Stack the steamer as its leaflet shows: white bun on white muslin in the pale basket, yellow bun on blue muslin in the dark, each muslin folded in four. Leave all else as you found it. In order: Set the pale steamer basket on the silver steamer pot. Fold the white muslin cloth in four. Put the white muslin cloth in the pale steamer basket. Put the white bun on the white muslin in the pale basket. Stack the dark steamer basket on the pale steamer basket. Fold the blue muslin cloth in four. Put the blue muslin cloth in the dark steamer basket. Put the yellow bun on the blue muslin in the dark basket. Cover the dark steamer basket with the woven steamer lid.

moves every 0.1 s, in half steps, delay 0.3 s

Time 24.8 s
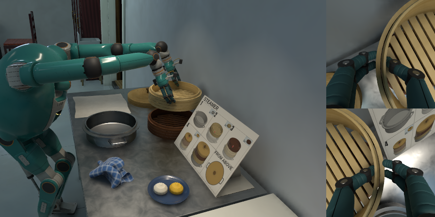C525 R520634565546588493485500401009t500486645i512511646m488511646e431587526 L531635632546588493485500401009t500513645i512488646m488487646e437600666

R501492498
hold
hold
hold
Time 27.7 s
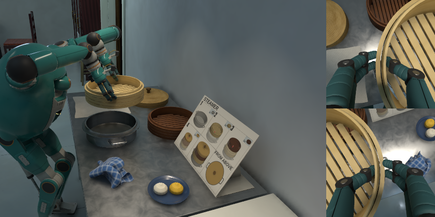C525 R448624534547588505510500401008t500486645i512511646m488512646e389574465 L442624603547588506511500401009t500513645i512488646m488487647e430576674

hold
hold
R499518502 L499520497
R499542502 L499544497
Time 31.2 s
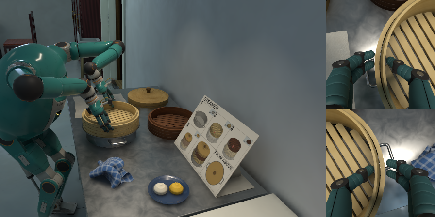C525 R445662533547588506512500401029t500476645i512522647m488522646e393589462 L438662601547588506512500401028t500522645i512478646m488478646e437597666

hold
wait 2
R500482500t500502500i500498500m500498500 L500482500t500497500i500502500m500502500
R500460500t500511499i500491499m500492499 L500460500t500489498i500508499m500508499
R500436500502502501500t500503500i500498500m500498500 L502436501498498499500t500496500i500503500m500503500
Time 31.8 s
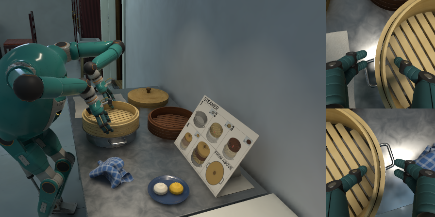C525 R445662533547588506512500401053t500465645i512534647m488534646e393589463 L438662601547588506512500401052t500535645i512466646m488466646e437597666

R499422504505510504500t500512497i500490498m500490498 L503424505497492501500t500487497i500510498m500510498
R500436525515536513500t500497501i500502501m500501501e521468521 L505438525489478507500t500504501i500498501m500498501
R501462551524564522500e560476544 L512462548481462513500
R501482576528576525500m500504501e583486564 L519482571478454516500
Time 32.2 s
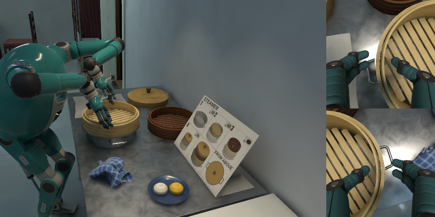C525 R445654533547588506511501401042t500471645i512529646m488530646e390586462 L438654601547588506512500401041t500528644i512471646m488471646e436592667

R500494588528578525500i500502500e586492573 L522494583478452516500m500498500e452500600
R499498590524580524500e582496580 L519500586480452517500e443502600
R497498589520582523500e574496584 L518502588484450518500e441502588
R497502589517582524500e564498589 L521512593486446519500e439508581
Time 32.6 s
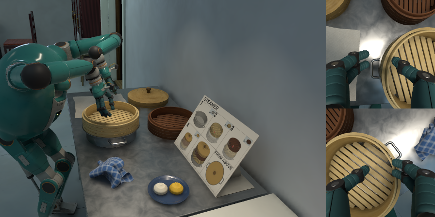C525 R445645543535593503470515406044t500469645i512530647m488530647e401581471 L440644610538593505537490408044t500531645i512470647m488470647e430588681

R500500588514580523500 L524522596484442518500e435510572
R501500578510572520500 L524538598486438519500e436508564
R499500569507564517500 L522548595490438520500
R499500556504554514500 L518548583492444518500
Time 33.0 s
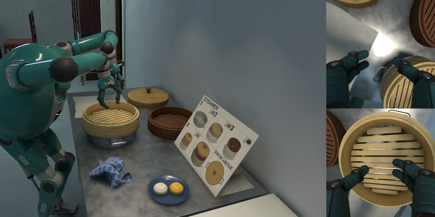C525 R444644563518598501418516444046t500468645i512531647m488531647e417580489 L444645630523597504571486431046t500532645i512469647m488469647e417588701

R498502546502546513500 L513544571495452517500
R500498534501534509500 L513530552498466512500
R499500523501522504500 L508520534499478508500
R501502511501510503500 L503510516499488504500
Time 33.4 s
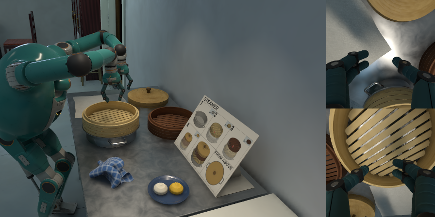C525 R443644577506600500401506487046t500468645i512531647m488531647e425580505 L448654648509600501594492466046t500532645i512469647m488469647e405591713

hold
R500500500500500500500
hold
L500500500 B500500501
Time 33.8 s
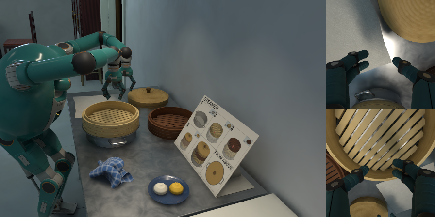C525 R443644584500600500400500510046t500468645i512531647m488531647e427580511 L450660659500600500600500490046t500532645i512469647m488469647e402592715

B497501509
B493502523
B489503538
B485504552
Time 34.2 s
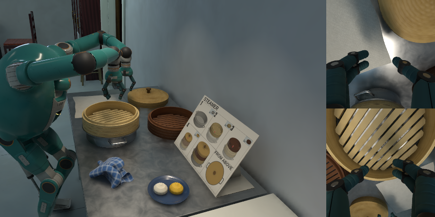C525 R443644584500600500400500510046t500468645i512531647m488531647e427580511 L450660659500600500600500491046t500532645i512469647m488469647e402592715

B481504562
B480504567
B480504567
B481504564
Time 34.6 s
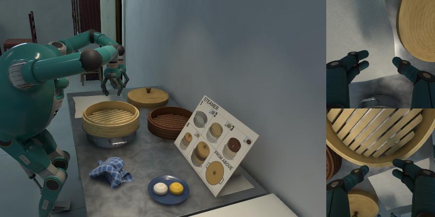C525 R438644600500600500400500496046t500468645i512531647m488531647e430580522 L435660675500600500600500504046t500532645i512469647m488469647e384592723

B483504557
B486503547
B491502533
B496501516
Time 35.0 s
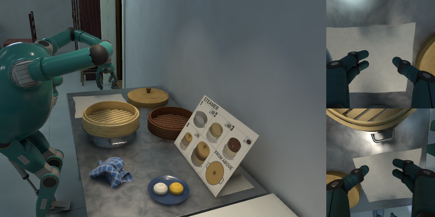C525 R425644622500600500403500476046t500468645i512531647m488531647e434580545 L407660695500600500597500524046t500532645i512469647m488469647e347592732

hold
hold
hold
hold
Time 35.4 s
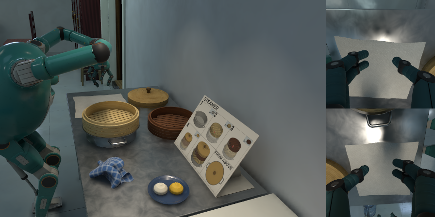C525 R418644630500600500405500468046t500468645i512531647m488531647e433580557 L394660701500600500595500532046t500532645i512469647m488469647e327592733

hold
hold
R500504500
R500518500
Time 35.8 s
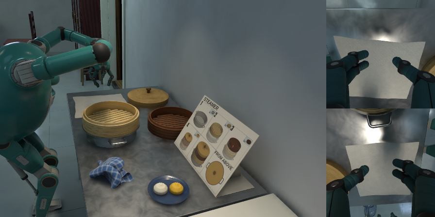C525 R419644630500600500405500469046t500468645i512531647m488531647e434580556 L395660701500600500595500531046t500532645i512469647m488469647e328592733

R500534500 L502500501
R503550499 L503500499
R503560499 L503500499
R502552501
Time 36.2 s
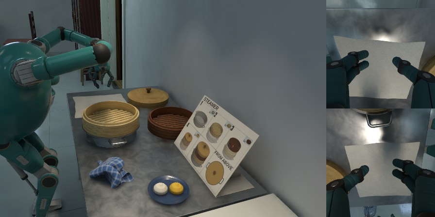C525 R419647630500600500405500469046t500468645i512531647m488531647e434581557 L395660701500600500595500531046t500532645i512469647m488469647e328592733

R500536500 L502498501
R500518500
hold
hold
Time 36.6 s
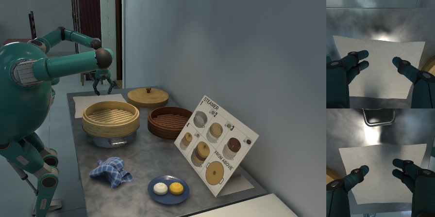C525 R419658630500600500405500469046t500468645i512531647m488531647e435587558 L395660701500600500595500531046t500532645i512469647m488469647e328593733

R500500500
R500504500 L500504500
R498518499 L501518498
R499534497500502500500 L499536496
R499554496 L500554494500502500500
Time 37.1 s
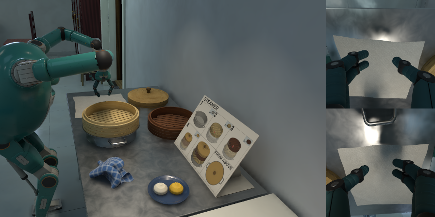C525 R419660630500600500405500469046t500468645i512531647m488531647e435588558 L396660701500600500595500531046t500532645i512469647m488469647e328593733

R499570496 L501570492
R497578495 L501578490
R497576495e502536507 L501576490
R497566495 L499566491
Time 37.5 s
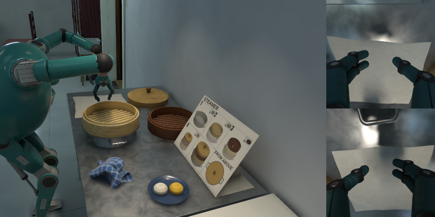C525 R419669629500600500405500469046t500468645i512531647m488531647e436592558 L396669700500600500595500531046t500532645i512469647m488469647e330596733

R499552497 L500552494
R498540499 L501540498
R500528500 L500528500
R501514498 L500514500
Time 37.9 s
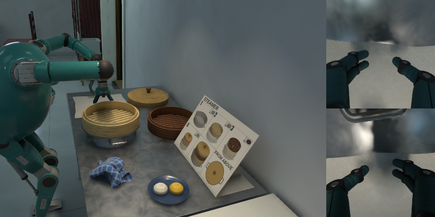C525 R418685628500600500405500469046t500468645i512531647m488531647e437601560 L396685698500600500595500531046t500532645i512469647m488469647e333603733

R500504500
hold
hold
R500504500 L500504500
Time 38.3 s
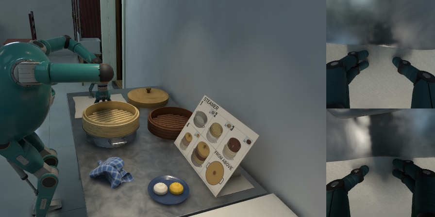C525 R418690628500600500405500469046t500468645i512531647m488531647e437605560 L396690698500600500595500531046t500532645i512469647m488469647e335606733

R500508500 L500508500
hold
hold
R502506501 L500508500
hold
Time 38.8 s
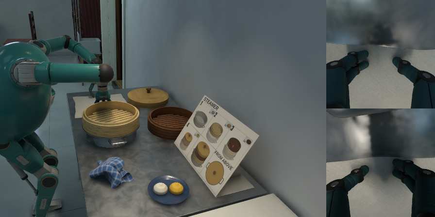C525 R418691628500600500405500469046t500468645i512531646m488531646e437605560 L396690698500600500595500531046t500532645i512469646m488469646e335607733

hold
Rt500504500i500497500m500496500 Lt500496500i500504500m500504500
Rt500505500i500496500 Lt500495500i500505500
Rt500505500m500496500 Lm500505500
Rt500505500i500496500m500496500 Lt500495500i500504500m500504500
Rt500505500i500496500m500496500 Lt500496500i500504500m500504500
Rt500505500m500496500 Lt500496500i500504500m500504500
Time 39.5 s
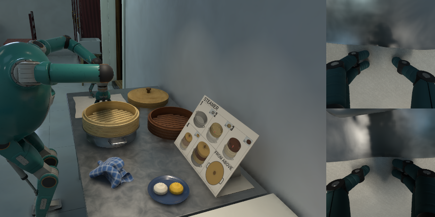C525 R418691628500600500405500469041t500471645i512529646m488529646e437605560 L396690698500600500595500531042t500530645i512471646m488471646e335607733

Rt500505500i500496500m500496500 Lt500496500i500504500m500504500
Rt500505500m500496500 Lt500496500i500504500m500504500
Rt500504500i500497500m500496500 Lt500496501i500504501m500504501
Rt500504501i500497501m500496501 Lt500496501m500504501
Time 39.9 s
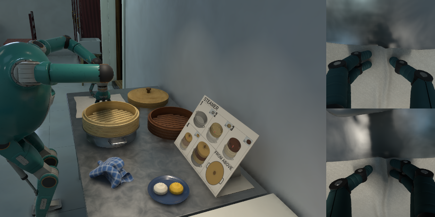C525 R418691628500600500405500469032t500476645i512525646m488525646e437605560 L396690698500600500595500531033t500525645i512476646m488475646e335607733

Rt500504501i500497501m500496501 Lt500496501i500504501m500504501
Rt500504500i500497500m500496500 Lt500495500i500504500m500505500
R501508498t500505500i500496500m500495500 Lt500495500i500505500m500505500
Rt500505500i500496500m500495500 Lt500495500i500505500m500505500
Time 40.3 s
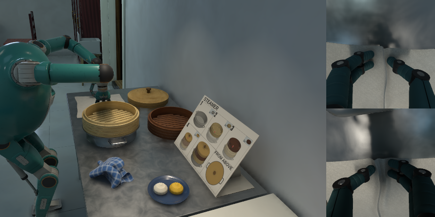C525 R418691628500600501405500469022t500482645i512522646m488520646e437605560 L396690698500600500595500531023t500520645i512480646m488480647e335607733

Rt500504500i500496500m500496500 L497508501t500495500i500504500m500505500
Rt500504500i500496500m500496500 Lt500496500i500504500m500505500
Rt500504500i500496500m500496500 Lt500496500i500504500m500505500
Rt500504501i500497501m500496501 Lt500496500i500504500m500505500
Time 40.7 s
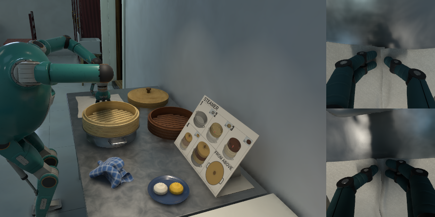C525 R418691628500600501405500469011t500488645i512517646m488515646e437605560 L396690698501600500595500531012t500514645i512486646m488486646e335607733

Rt500504501i500497501m500496501 Lt500495500i500504500m500505500
Rt500504500i500496500m500495500 Lt500499500i500504500m500505500
Rt500500499i500495500m500494500 Li500505500m500501499
Rt500499499i500494499m500498499 Lt500500499i500505500m500500499
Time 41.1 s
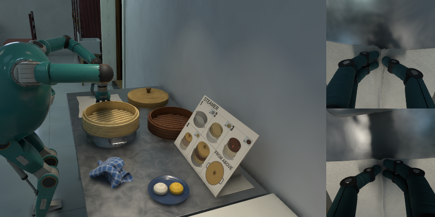C525 R418691628500600501405500469002t500492645i512513646m488511646e437605560 L396690698500600500595500531004t500511646i512490646m488490647e335607733

Li500505500
Ri500494500 Lt500499499i500501500
Lt500489495i500507497m500507497
Ri500495500 Lt500479490i500514493m500515494
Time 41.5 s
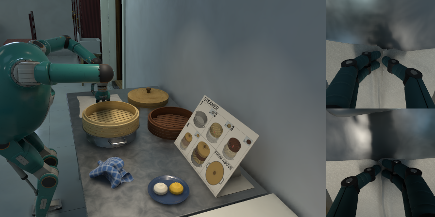C525 R418690628500600501405500469000t500491646i512510647m488509647e437605560 L396690698500600500595500531001t500511646i512493647m488492646e335607733

Rt500505498i500497498m500496498 Lt500473485i500519490m500519491
Rt500515493i500489495m500488495
Rt500524486i500482490m500481491
Rt500526484i500480489m500479490
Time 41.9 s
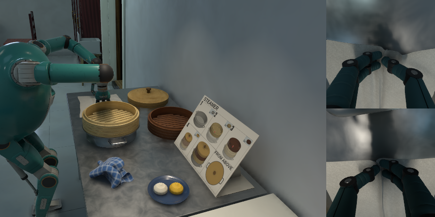C525 R418690628500600501405500469000t500491646i512505647m488509647e437605560 L396690698500600500595500531000t500510645i512495646m488494645e335607733

Rm500480490
hold
hold
R504488499 L501490504
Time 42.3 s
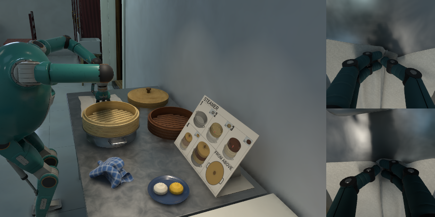C525 R418691628500600501405500469000t500492645i512506646m488508646e437605560 L396690698500600500595500531000t500508645i512495645m488496644e335607733

R508466501 L505468506e500478500
R511440504 L510442507
R513420504 L514422509
R515408505 L516410509
R521408507e494444494 L521406513
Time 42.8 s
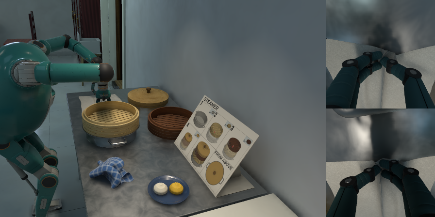C525 R419687629500600501405500469000t500492645i512505646m488507646e437603560 L397687698500600500595500531000t500508644i512495646m488496644e335605733

R534412513 L533410517
R550420520 L545420523
R567440527499498502500 L558440529501498503500
R580454532500496500500 L571452535502496501500
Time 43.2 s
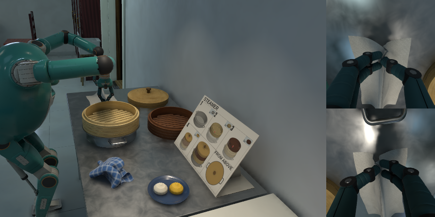C525 R422668630500600500405500469000t500492645i512505646m488507646e436593558 L400668699500600500595500531000t500508644i512495646m488496644e334597733

R588468534498496499500 L576466537502496501500
R589476537498496499500 L576476537502496501500
R584482533 L573482536500496500500
R575484528501498498500 L565484533501496498500
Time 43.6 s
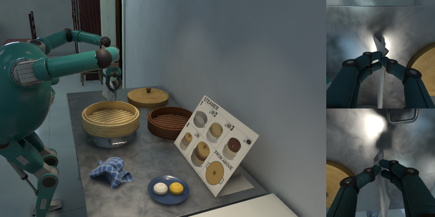C525 R436653636499600501405500468000t500492645i512505646m488507646e435587561 L413654705500600500595500532000t500508644i512495646m488496644e342594730

R559488521 L548486526503496499500
R540494513499498497500 L534490519
R521498507 L517496512
hold
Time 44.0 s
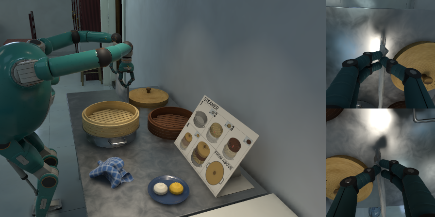C525 R454648644499600500406499466000t500492645i512505646m488507646e432589572 L428649712499600499594501534000t500508644i512495646m488496644e355595724

hold
R503504497501500498500
hold
hold
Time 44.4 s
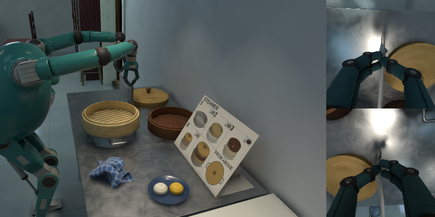C525 R459647646499600500407499464000t500492645i512505646m488507646e430589577 L433647714500600499594501535000t500508644i512495646m488496644e359595721

hold
hold
hold
R501504496 L495504503
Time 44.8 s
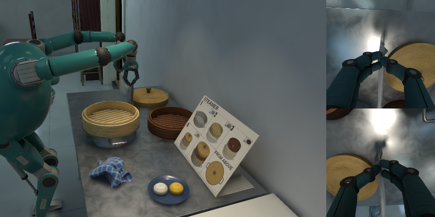C525 R459647646499600500407500464000t500492645i512505646m488507646e430589577 L433647714500600500594500535000t500508644i512495646m488496644e359595721

R486514491 L482514496
R469528486 L463524490e466498521
R450540478 L444538484
R435550473 L429546478
